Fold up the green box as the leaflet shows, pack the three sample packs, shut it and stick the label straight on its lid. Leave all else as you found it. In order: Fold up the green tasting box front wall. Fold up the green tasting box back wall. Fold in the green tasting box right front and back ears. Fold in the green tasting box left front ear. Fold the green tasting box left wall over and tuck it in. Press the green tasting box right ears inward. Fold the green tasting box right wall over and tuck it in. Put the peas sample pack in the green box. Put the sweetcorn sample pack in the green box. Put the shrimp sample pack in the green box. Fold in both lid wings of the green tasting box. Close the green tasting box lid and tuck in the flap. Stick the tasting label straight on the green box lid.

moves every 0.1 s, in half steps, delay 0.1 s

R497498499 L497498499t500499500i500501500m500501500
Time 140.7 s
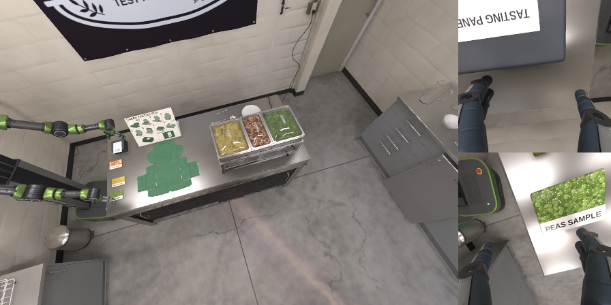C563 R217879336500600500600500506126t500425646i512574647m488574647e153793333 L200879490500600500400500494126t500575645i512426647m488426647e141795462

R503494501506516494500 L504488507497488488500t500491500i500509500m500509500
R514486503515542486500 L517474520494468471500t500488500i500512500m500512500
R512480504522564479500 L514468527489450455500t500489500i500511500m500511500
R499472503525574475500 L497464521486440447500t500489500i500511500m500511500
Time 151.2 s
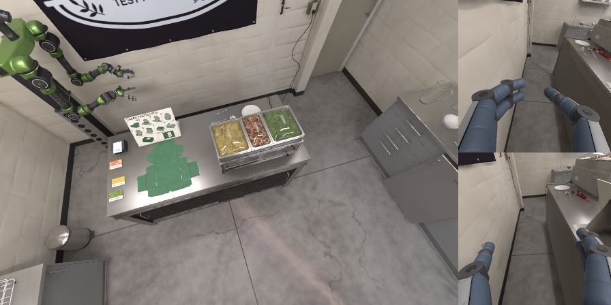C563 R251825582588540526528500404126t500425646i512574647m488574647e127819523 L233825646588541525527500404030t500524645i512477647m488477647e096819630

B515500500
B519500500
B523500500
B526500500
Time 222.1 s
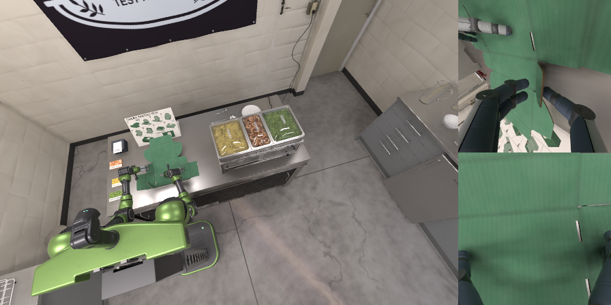C563 R348890403490588547597497526126t500397626i512602629m488602628e410826307 L295874408554570547418557508020t500519646i512483646m488482647e303818298

hold
Rt500514511 L498502508498498497500t500495500i500504501m500505500
L496504512494496494500
L495506515493494493500t500495500i500504500
L495506515493494493500t500495500i500506500m500505500
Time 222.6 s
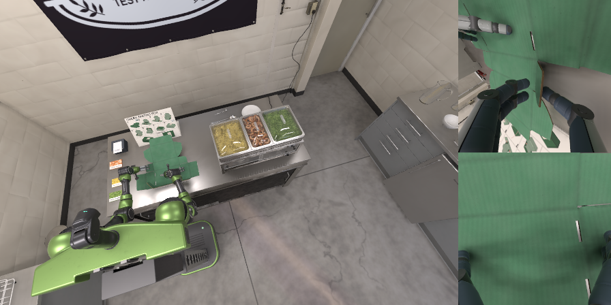C563 R348890403490588547597497526126t500397626i512602629m488602628e410826307 L295874408554570546419558507015t500517646i512485647m488485647e303817299

L497506511494496494500t500495500i500506500m500505500
Lt500495500m500505500
Lt500494500i500506500m500505500
Rt500515511 Lt500494500i500506500m500505500
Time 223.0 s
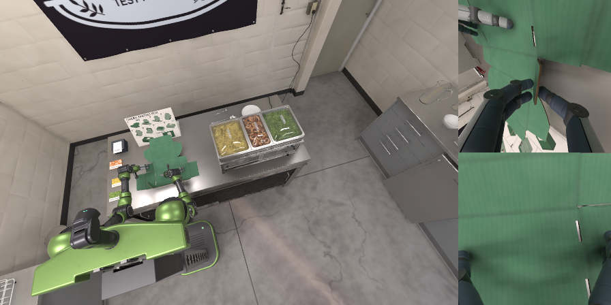C563 R348890403491588547597497526126t500397626i512602629m488602628e410826307 L294875410556570545421561503004t500511646i512490647m488490647e301815303

Lt500496498i500504498m500503499
Lt500487493i500510495m500510495
Lt500479486i500517490m500517490
L500500500501500502500t500477486i500519490m500518490
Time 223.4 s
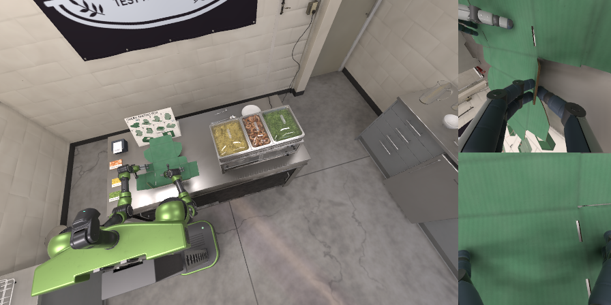C563 R348890403490588547597497526126t500397627i512602629m488602628e410826307 L294875410556570545421561502000t500509646i512493647m488492647e301815303

L507494493502500515500t500477486i500519490m500519490
L515488486505498527500t500478487
L522484479504498537500
L525484475505496542500
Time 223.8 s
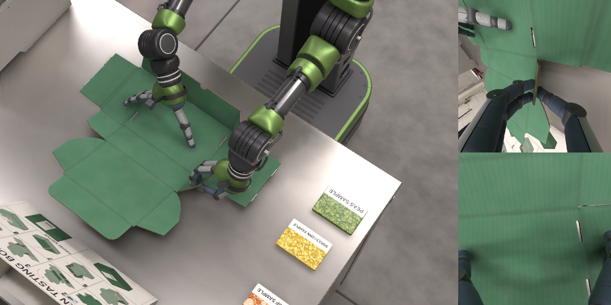C566 R451936464470588464420497560126t500397627i512602629m488603628e488872573 L479920419432573512549556433000t500507644i512494646m488493646e560863493

Rt500513510 L506486539464494476500
L505488541467490474500
L507492543469486474500
L507496543473484473500
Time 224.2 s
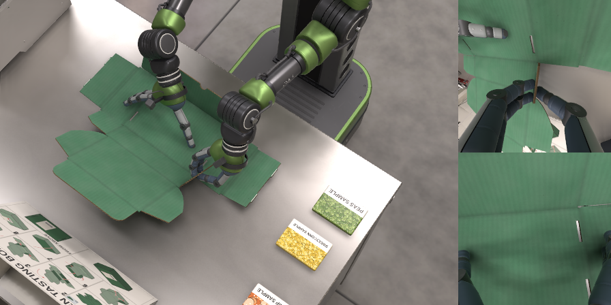C566 R451936464469588464420497560126t500397627i512602629m488602628e488872573 L479917425442581493557534425000t500507644i512494646m488493645e562867503

L505500545477480471500
L505504545481476470500
L503508543487474468500
L504512541496472467500
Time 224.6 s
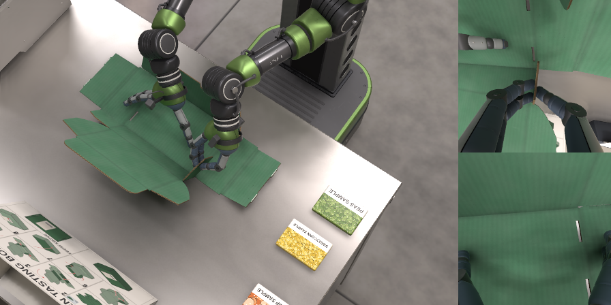C566 R451936464469588464420497560126t500397627i512602629m488602628e488872572 L480917431457587475569514429000t500508644i512494647m488494645e561869509

L500514538504470468500
L500516534512468469500i500520489m500517492
L504520533517472476500
L507524529518478482500
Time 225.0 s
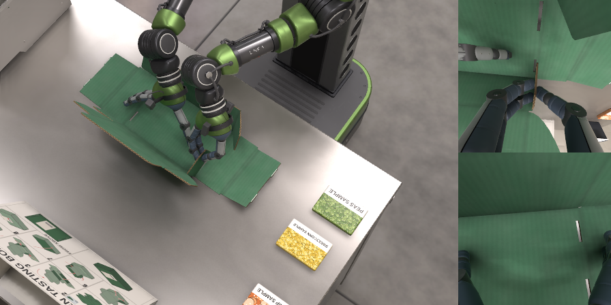C566 R451936464469588464420497560126t500397627i512602629m488602628e488872572 L481919437477592468581500441000t500507644i512493647m488494645e553866509

L507522523
L506516515511494493500
hold
hold
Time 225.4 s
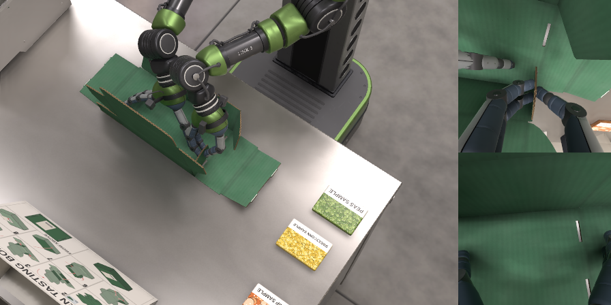C566 R451936464469588464420497560126t500397627i512602629m488602628e488872572 L481921440486595472586498449000t500507644i512493647m488494645e549863507

Rm500481513
hold
L502510504
Rt500514511 L503518506
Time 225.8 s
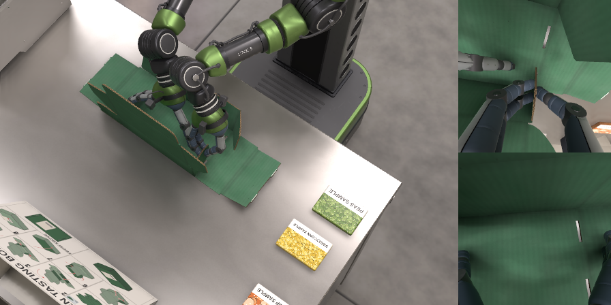C566 R451936464469588464420497560126t500397627i512602629m488602628e488872573 L482921441486595473586498449000t500507644i512493647m488494645e549863507

L505526509
L505534509
L505532507
L502526502
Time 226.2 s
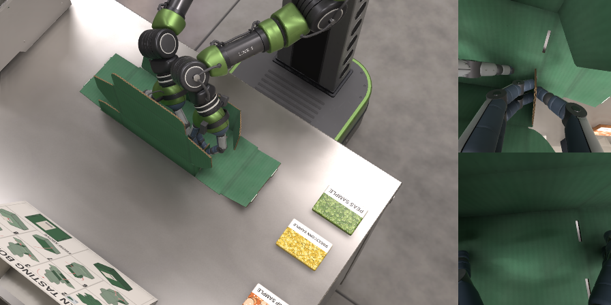C566 R451936464469588464420497560126t500397626i512602629m488602629e488872572 L482923442486595473586498449000t500507644i512493647m488494645e549864507

hold
Li500519490m500517492
Rt500515511
hold
R503538512t500513509i500495503m500485510
R503526512t500515510i500487508m500484510
R501510512t500514509i500487508m500486509
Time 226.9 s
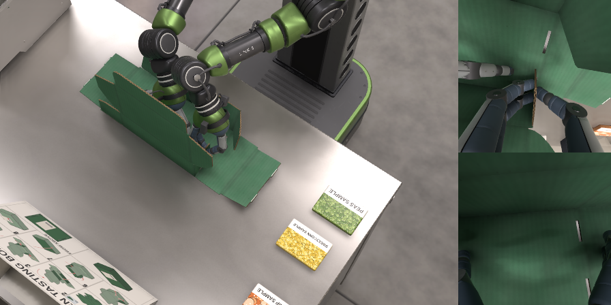C566 R451936464469588463420497560126t500398627i512599631m488602629e488872572 L482924442486595473586498449000t500507644i512493647m488494645e549864508

R501492512t500513509i500488508
R500474518506502501500t500513509i500489507m500487508
R486458549508516487500t500512509i500488508m500488508
R471444581508532469500t500511508i500488507m500490507
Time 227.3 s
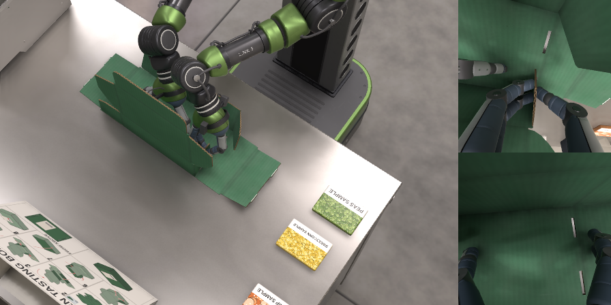C566 R451933467470589466420497561126t500409635i512585640m488590636e489872574 L482924442486595473586498449000t500507644i512493646m488494645e549864508

R462438608509546455500t500512508i500489506m500488508 L502522502502500498500
R461438618510550449500t500513506i500489503m500488507
R463442613508552447500t500514504i500490501m500487505
R464448603508552445500t500512502i500487500m500487503
